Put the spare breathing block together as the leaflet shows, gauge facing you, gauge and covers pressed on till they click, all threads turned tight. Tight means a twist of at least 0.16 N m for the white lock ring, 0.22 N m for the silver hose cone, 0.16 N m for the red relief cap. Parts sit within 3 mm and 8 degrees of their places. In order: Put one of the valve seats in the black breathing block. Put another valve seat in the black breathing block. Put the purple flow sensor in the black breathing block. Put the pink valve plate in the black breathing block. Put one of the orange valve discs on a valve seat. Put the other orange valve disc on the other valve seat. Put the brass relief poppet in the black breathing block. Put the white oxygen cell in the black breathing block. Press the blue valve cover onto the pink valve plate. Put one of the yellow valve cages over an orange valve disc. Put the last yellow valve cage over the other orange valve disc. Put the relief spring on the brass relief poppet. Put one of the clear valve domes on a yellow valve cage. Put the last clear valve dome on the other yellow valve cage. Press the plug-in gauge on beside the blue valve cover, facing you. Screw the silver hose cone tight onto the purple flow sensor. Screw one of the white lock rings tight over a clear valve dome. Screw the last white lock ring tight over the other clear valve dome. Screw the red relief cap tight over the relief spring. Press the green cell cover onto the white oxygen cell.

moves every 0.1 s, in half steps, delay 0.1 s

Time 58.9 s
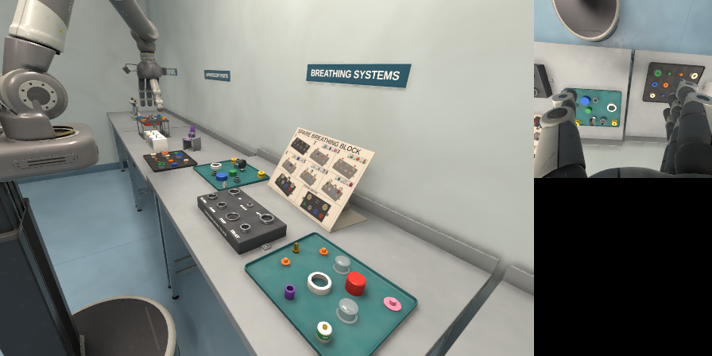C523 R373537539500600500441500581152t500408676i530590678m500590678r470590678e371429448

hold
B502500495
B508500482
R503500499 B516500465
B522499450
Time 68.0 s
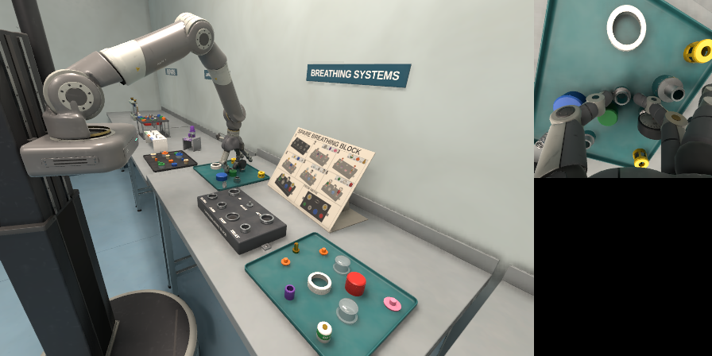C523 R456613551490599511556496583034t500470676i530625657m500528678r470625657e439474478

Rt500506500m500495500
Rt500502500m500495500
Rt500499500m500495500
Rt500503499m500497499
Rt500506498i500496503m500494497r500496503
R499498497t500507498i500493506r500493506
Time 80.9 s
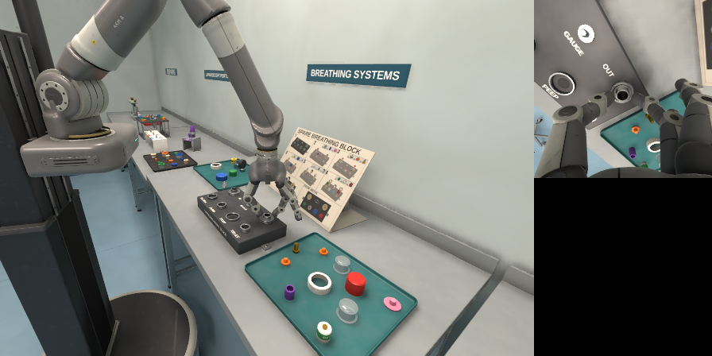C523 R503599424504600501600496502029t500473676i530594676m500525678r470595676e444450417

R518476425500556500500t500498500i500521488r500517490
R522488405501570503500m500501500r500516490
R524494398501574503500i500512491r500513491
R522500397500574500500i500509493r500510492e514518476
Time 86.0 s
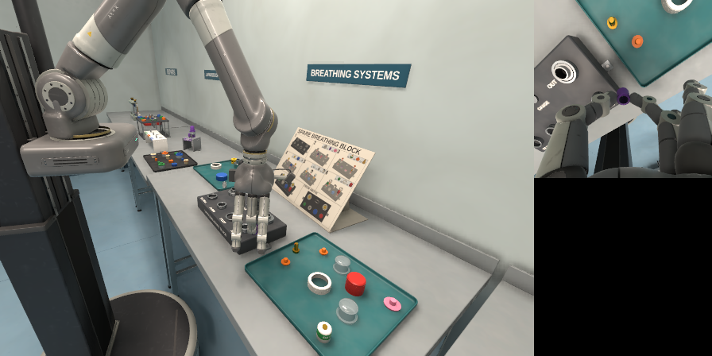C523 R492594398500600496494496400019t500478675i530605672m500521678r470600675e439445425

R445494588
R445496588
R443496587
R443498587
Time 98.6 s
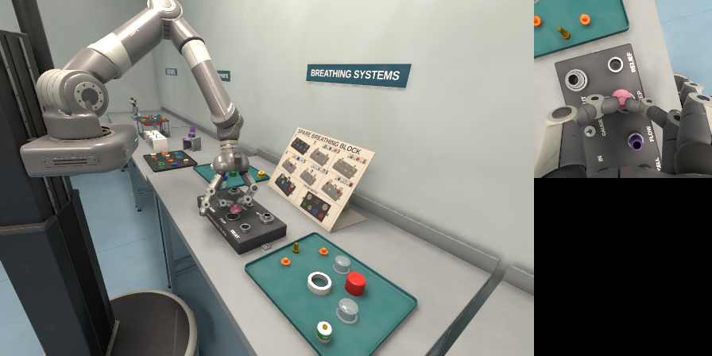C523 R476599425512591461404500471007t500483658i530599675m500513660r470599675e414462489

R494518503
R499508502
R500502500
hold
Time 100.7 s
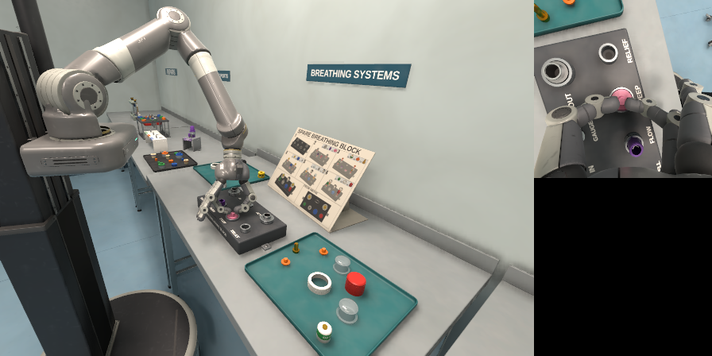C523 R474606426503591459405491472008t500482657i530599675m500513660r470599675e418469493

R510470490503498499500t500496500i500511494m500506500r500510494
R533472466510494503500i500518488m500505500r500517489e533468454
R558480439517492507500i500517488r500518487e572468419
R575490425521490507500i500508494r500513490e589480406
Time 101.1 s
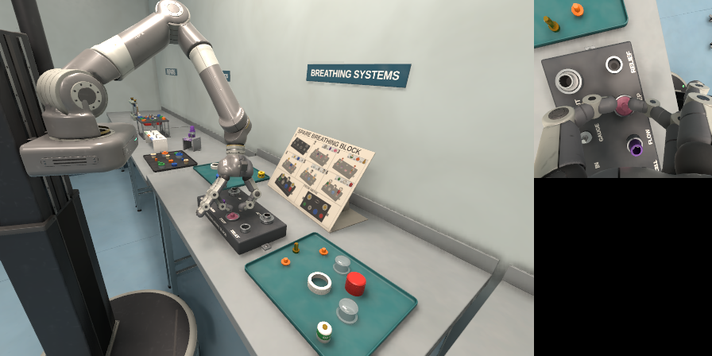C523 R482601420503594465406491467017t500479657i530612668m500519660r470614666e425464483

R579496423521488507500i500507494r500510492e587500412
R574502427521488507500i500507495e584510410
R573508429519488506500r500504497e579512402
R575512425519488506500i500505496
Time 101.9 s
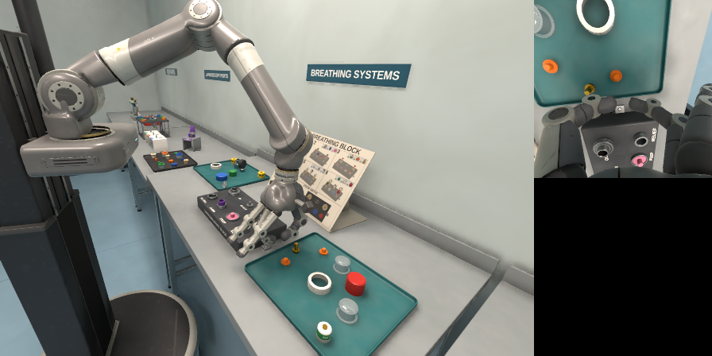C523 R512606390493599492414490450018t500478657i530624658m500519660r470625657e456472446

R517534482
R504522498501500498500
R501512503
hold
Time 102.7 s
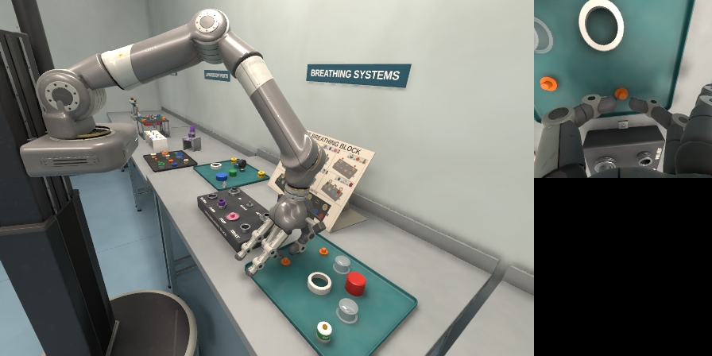C523 R516612387493600496415491448018t500478657i530625657m500519660r470624657e462480437

R498516499
R498516499
R500512500
R500508500
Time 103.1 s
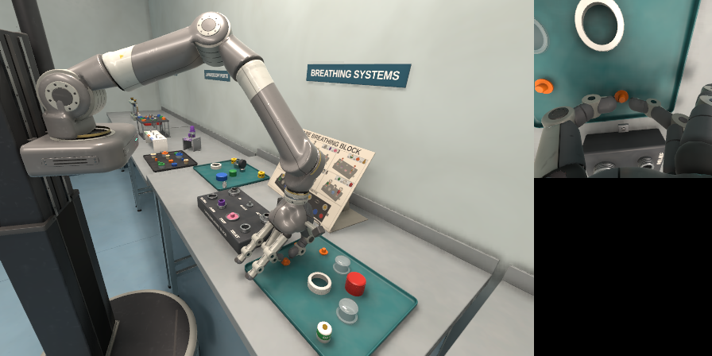C523 R516615387493600496415491448018t500478657i530625657m500519660r470624657e463482437

hold
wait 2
Rt500505500m500495500
R500502500
Rm500495500
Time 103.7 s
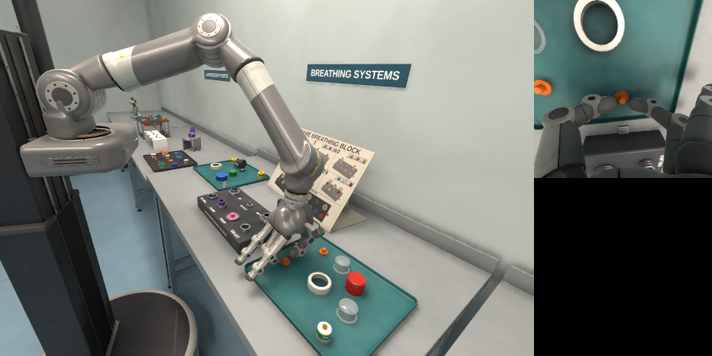C523 R516616387493600496415491448014t500480657i530625657m500517660r470624657e463483437

Rt500504500m500495500
Rm500495500
Rt500503500m500495500
Rt500499500m500499500
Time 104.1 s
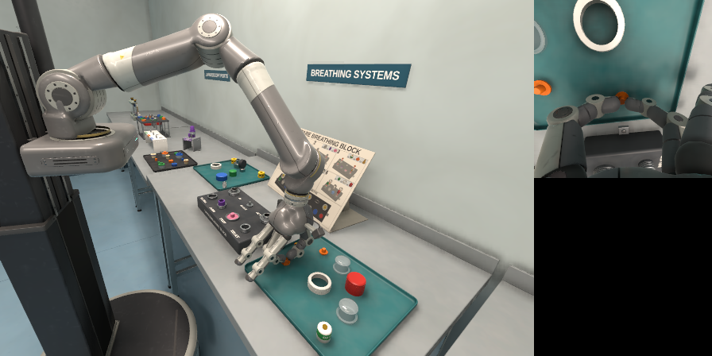C523 R516616387493600496415491448005t500484658i530625657m500512660r470624657e463483437

Rt500501499i500499501m500497498r500499501
Rt500503498i500494505m500494496r500495505
R499498502i500491508m500495497r500491508
R499482502t500504498i500492507m500494497
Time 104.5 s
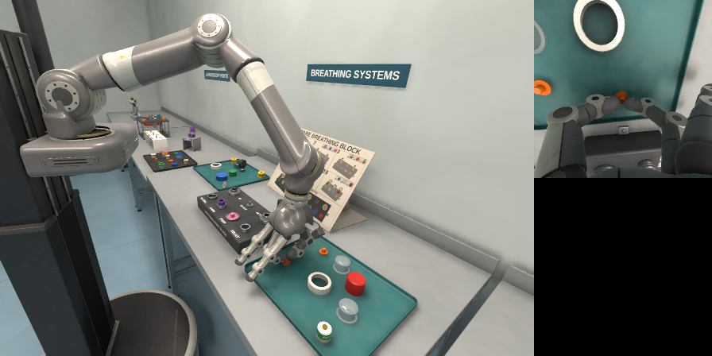C523 R516616387493600496415491448005t500483658i530623659m500511660r470623659e463483437

R496464507500496500500i500492506r500492506
R483446529500482500500i500492506r500492506
R467438557501466498500i500494504r500492505
R457444579501456498500r500493504
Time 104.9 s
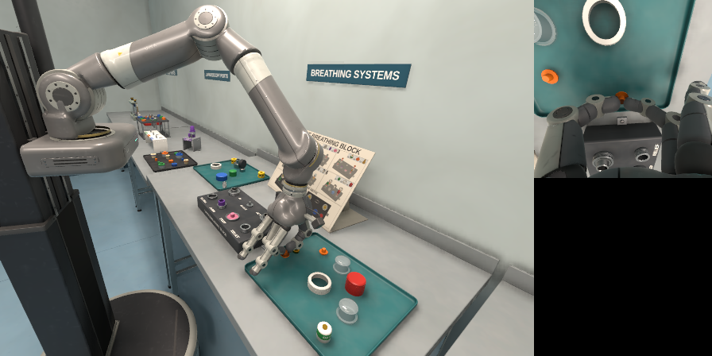C523 R514609390493600495418492443004t500483658i530610669m500511660r470613667e460476439

R451458589501450498500
R448470595503446499500i500497502r500494503
R447476596502444501500i500495503r500493504
R447478596502444501500
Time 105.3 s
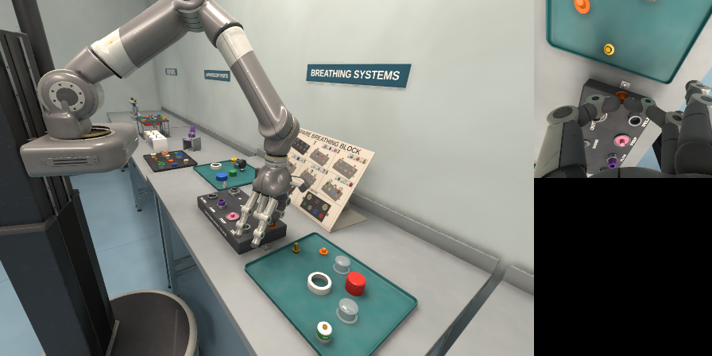C523 R503599411498600495449494414004t500483658i530607671m500511660r470603672e444456449

R447482596503446502500i500498501r500494503
R447486596503446502500i500498501r500497501
R447490596504444500500
R448492599504444500500i500498501r500497501
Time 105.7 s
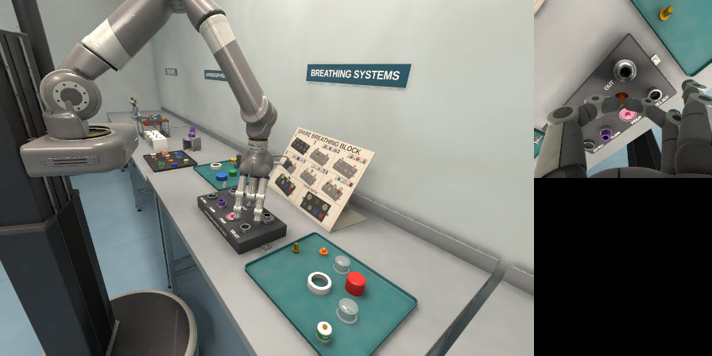C523 R492595430500600495485495401004t500483658i530603673m500511660r470597675e435448452

R449494597503446502500
R449496597503446502500
R448500595503446502500i500498501
R451504589503448502500
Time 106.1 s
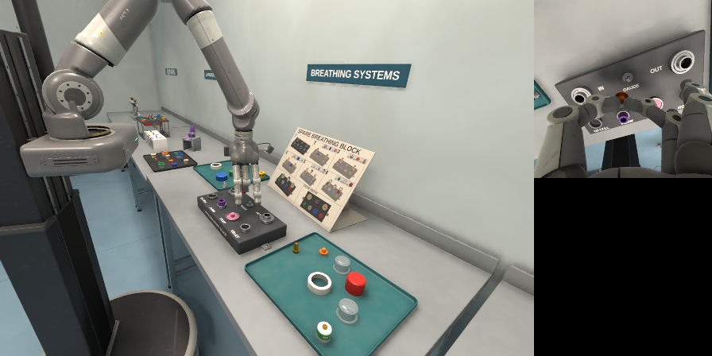C523 R480594452501600498527498404004t500483658i530602674m500511660r470595676e425443455

R457508579503454502500
R472514553502470501500
R485518526502486501500i500498501
R495514509
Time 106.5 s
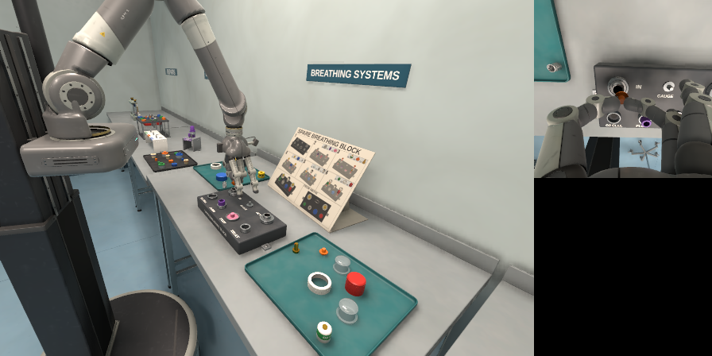C523 R471596468501600499558499418004t500483658i530600674m500511660r470594676e421442459

R500508500
R501502498500500500500
R500500500
hold
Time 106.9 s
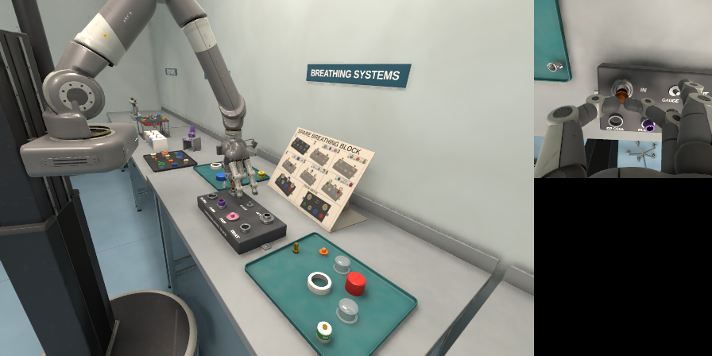C523 R471598469500600500559500420004t500483658i530599675m500511660r470594676e422443460

hold
R501504498498500499500
R501508498495500497500
R500512500
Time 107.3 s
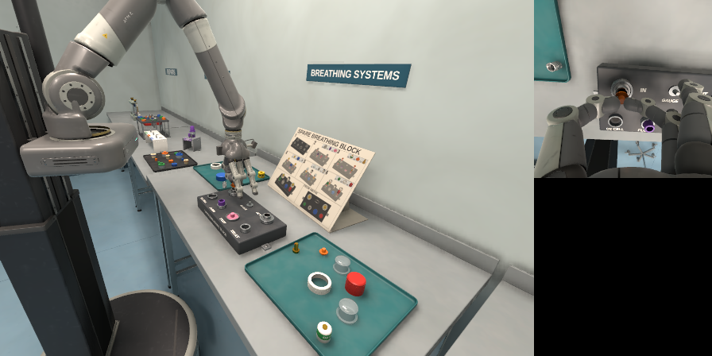C523 R471598469501600499559499420004t500483658i530599675m500511660r470594676e422443460

R499514502497500498500
R501514498
R500508500500500500500
R500504500
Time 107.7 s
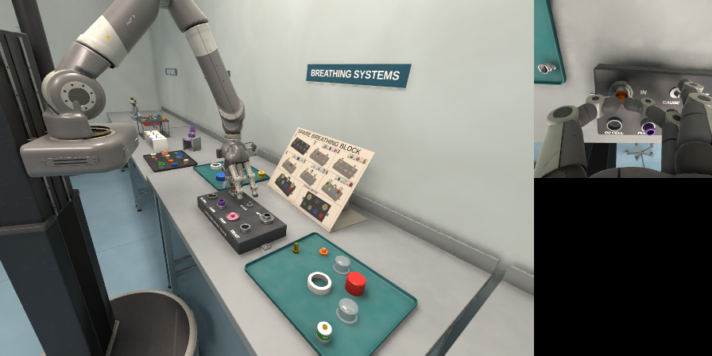C523 R471601469502600497559496420004t500483658i530599675m500511660r470594676e423445463

hold
hold
hold
Rt500502499m500497499
R500500500t500501500m500499500
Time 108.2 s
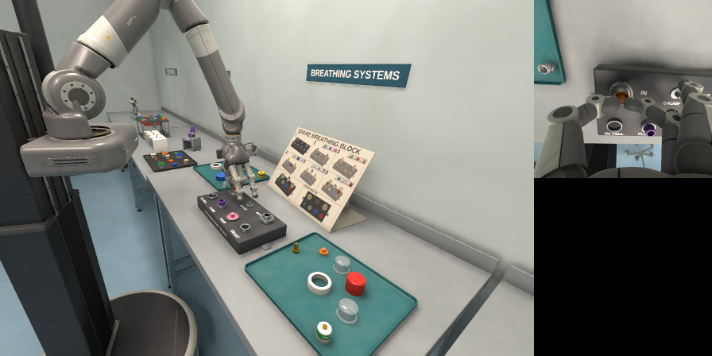C523 R471602469502600497559496420004t500483658i530599675m500511660r470594676e423446463

Rt500498500m500502500
R500498500t500497500m500503500
R504486498t500495500i500502499m500506500r500502499
R511472488500498500500i500513492m500507500r500515492
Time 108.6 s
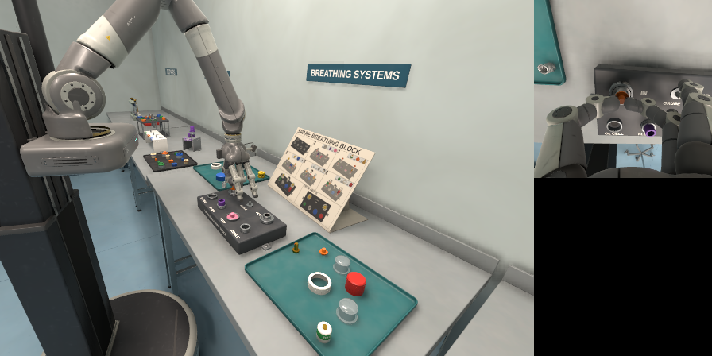C523 R471602469502600497559496420007t500482658i530599675m500512660r470594676e423446463

R534470464500492500500i500516490r500520489
R559478442498488499500i500515490r500520488
R575486430498486499500i500514490r500515489
R577492426498484499500i500510492r500510492
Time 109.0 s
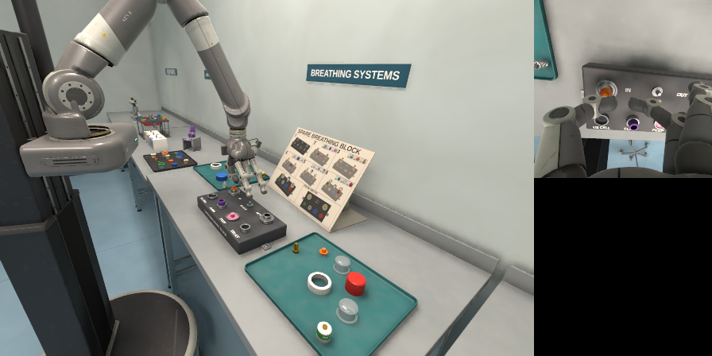C523 R478596462503600497564496423017t500479658i530613666m500519660r470613666e424443458

R577496426498484499500i500507494r500507494
R577498426498486499500
R577500426499486497500i500502498
R577502426499484497500r500501499
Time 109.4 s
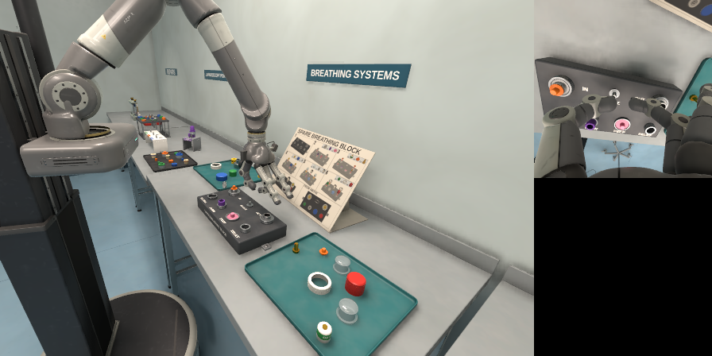C523 R496595446503600496572495431018t500478658i530623658m500519660r470623658e434447449

R578502425499484497500
R577506426499486497500
R577510426499484497500
R577510426499484497500
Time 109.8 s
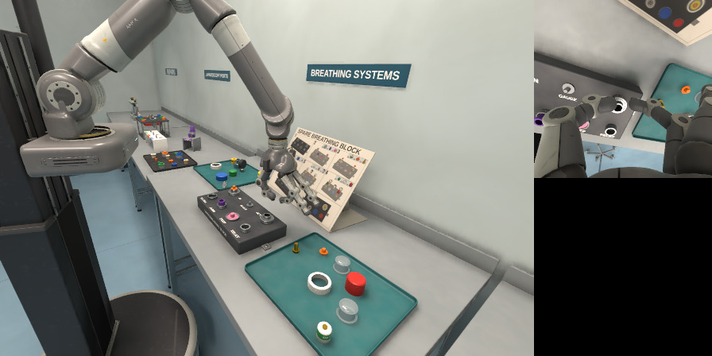C523 R513596429505600496580494440018t500478658i530624657m500519660r470624657e444453439

R575514425499486497500
R574518427499486497500
R576524428499484497500
R574530432499486497500
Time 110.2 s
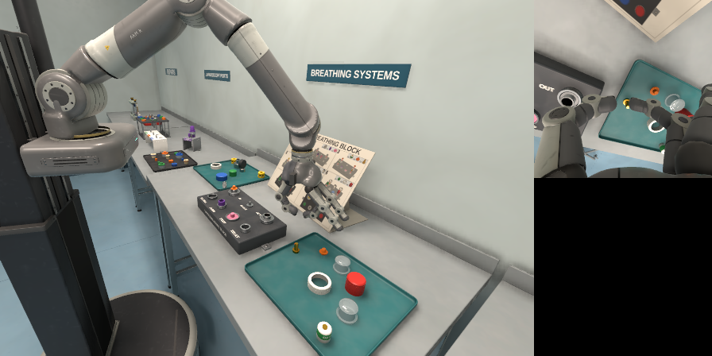C523 R530599413506600496587493450018t500478658i530624657m500519660r470624657e454463428

R562542441499488497500
R547548453499490497500
R527544474
R509532492
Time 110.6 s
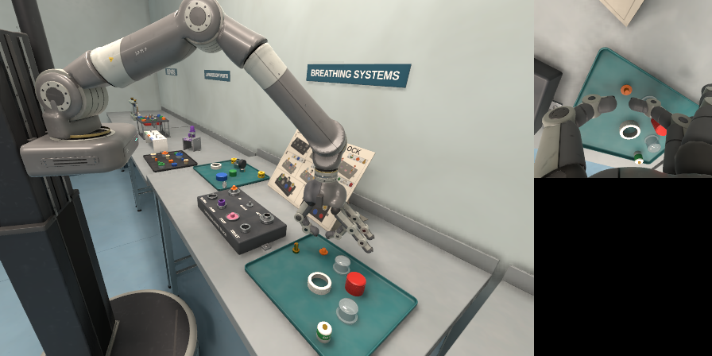C523 R544607400507600496591492459018t500478658i530624657m500519660r470624657e463478418

R502518501
R499508502
hold
R500500500
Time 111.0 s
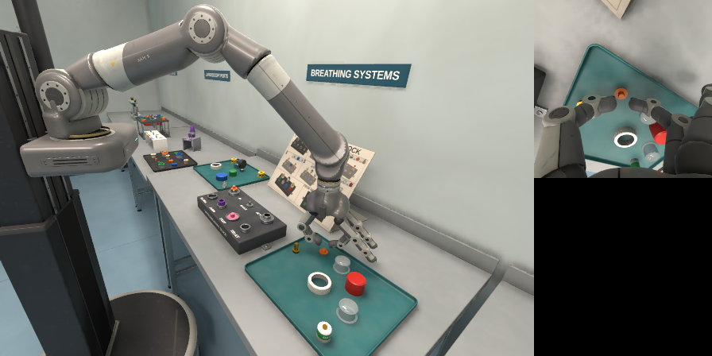C523 R545612399507600496591492460018t500478658i530624657m500519660r470624657e465482418

hold
hold
R500508500
R500516500
R500518500
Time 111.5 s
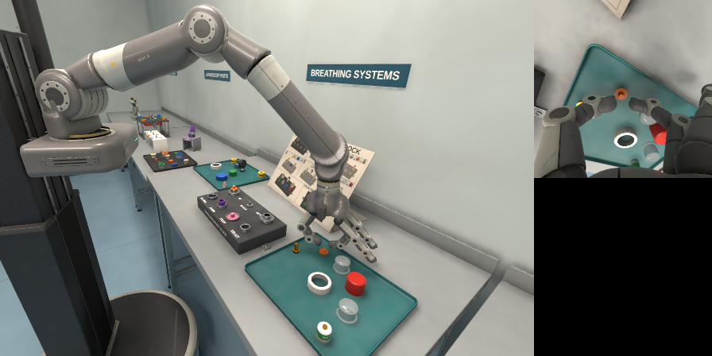C523 R545613399508600496591491460018t500478658i530624657m500519660r470624657e465482418

R500514500
hold
hold
hold
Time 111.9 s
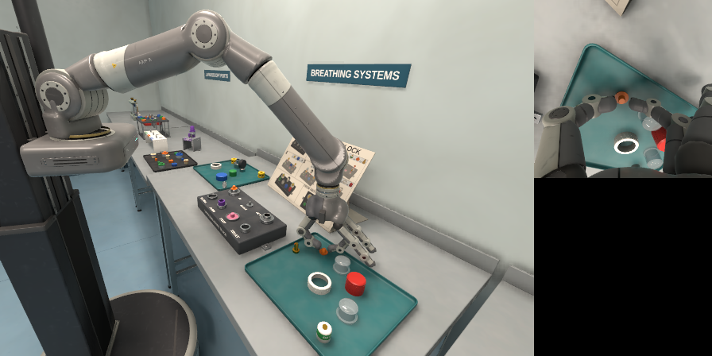C523 R545616399508600496591491460018t500478658i530624657m500519660r470624657e465484417

R500502500t500505500m500495500
hold
Rt500505500m500495500
Rt500504500m500495500
Rt500504500m500495500
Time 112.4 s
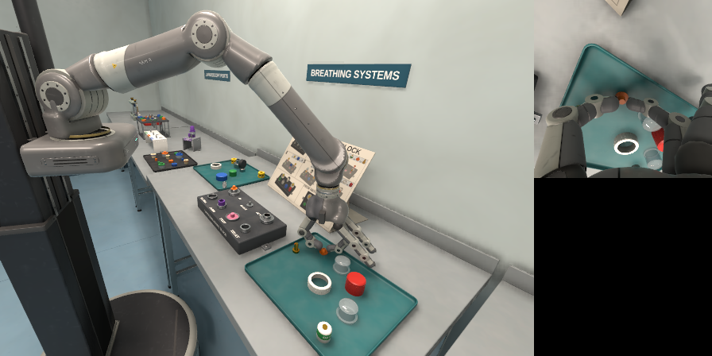C523 R545616399508600496591491460009t500482658i530624657m500515660r470624657e466484417

Rt500504500m500495500
Rt500500499m500499499
Rt500501498i500498502m500496497r500498502
Rt500503497i500493506m500493496r500493506
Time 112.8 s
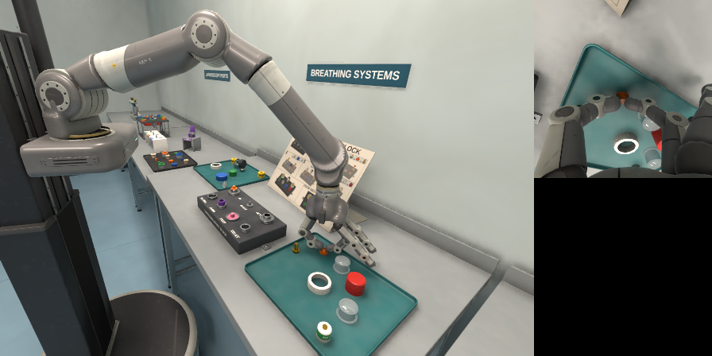C523 R545616399508600496591491460004t500485659i530624657m500512661r470624657e465484417

R500498500i500493506m500494497r500493506
R500484500i500492506r500492506
R496466502i500492506m500494497r500492506
R480444511i500492506r500492506
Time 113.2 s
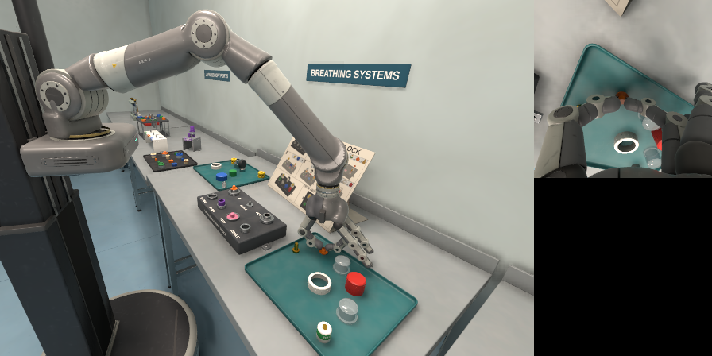C523 R545614399508600496591491460004t500484658i530616664m500512660r470616664e464482418

R462428522502498501500i500492505r500492505
R442432536502498504500i500492505r500492505
R427446546501500505500i500492505r500492505
R420460551501500505500i500492505r500492505
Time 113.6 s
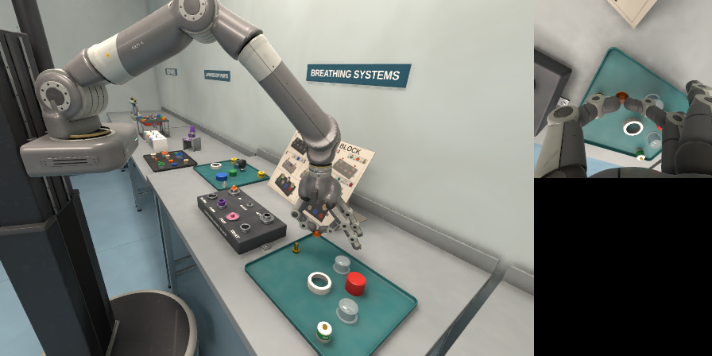C523 R537601403507600497591492460004t500484658i530607670m500512660r470607670e458469420

R415470552503500506500i500493504r500493503
R413480551502500508500
R413488551502500508500
R418498550i500498501r500496502
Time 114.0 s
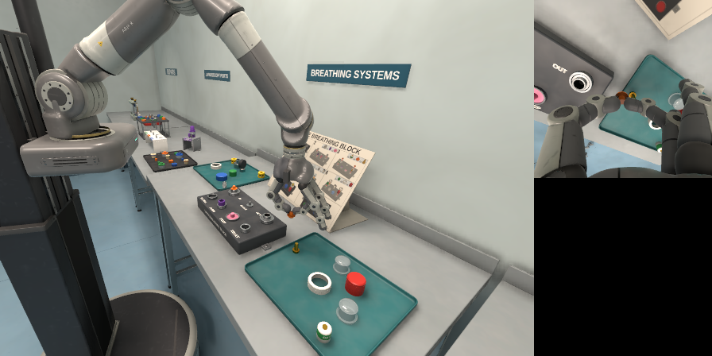C523 R519594414504600499592496460004t500484658i530599675m500511660r470598675e448455426

R430506541501500505500
R456516528501500505500
R481522512
R494518503
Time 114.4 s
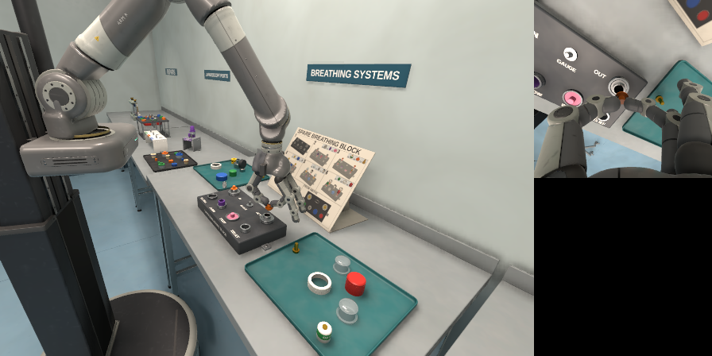C523 R504595423501600500592499460004t500484658i530598676m500511660r470595676e442449430

R499506502
R500500500
hold
hold
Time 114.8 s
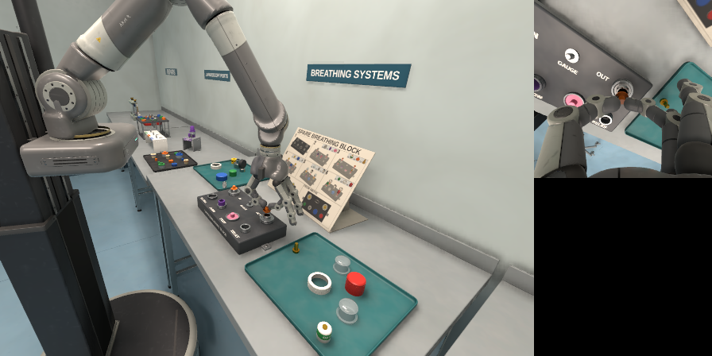C523 R503598424500600500592500460004t500484658i530597676m500511660r470594677e443450430

hold
R500502500499500497500
R499506502497500494500
R499512502495500493500
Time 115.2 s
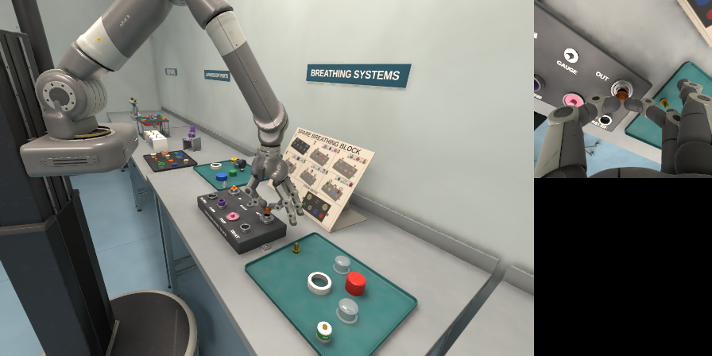C523 R503598424501600500592499460004t500484658i530597676m500511660r470594677e443450430

R499514502497500494500
R500514500499500495500
R501510498
R498506499
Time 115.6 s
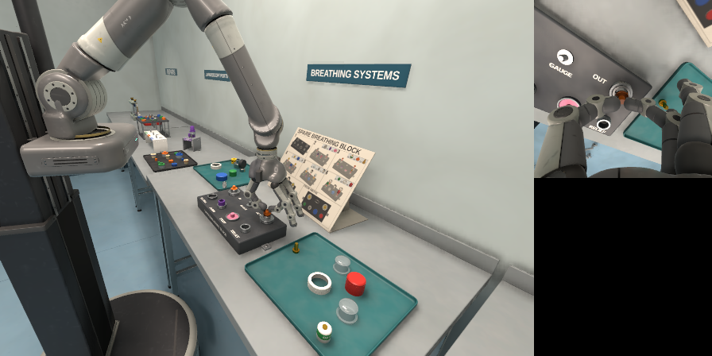C523 R503601424506600497591494460004t500484658i530597676m500511660r470594677e443450432

hold
hold
hold
R500500500t500502499m500497499
R500502500t500501500m500499500
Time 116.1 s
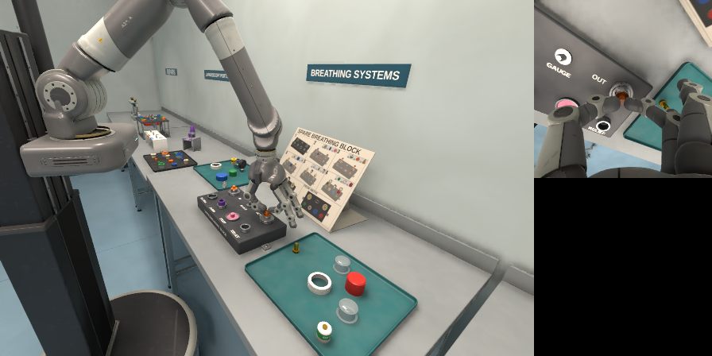C523 R503602424506600497591493460004t500484658i530597676m500511660r470594677e444451432

Rt500498500m500502500
R500498500t500497500m500503500
R500486500t500495500m500505500
R505476496i500511494m500506500r500513493
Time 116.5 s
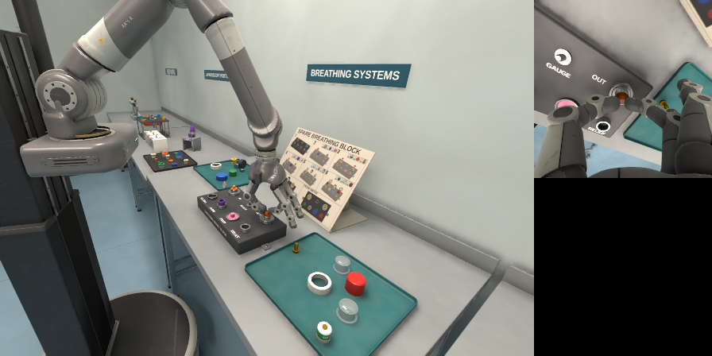C523 R503602424506600497591493460007t500483658i530597676m500513660r470594677e444451432

R524472474i500516490r500519489
R542474455i500516490r500520488
R546480448i500514490r500518488
R540488454i500512490r500512491
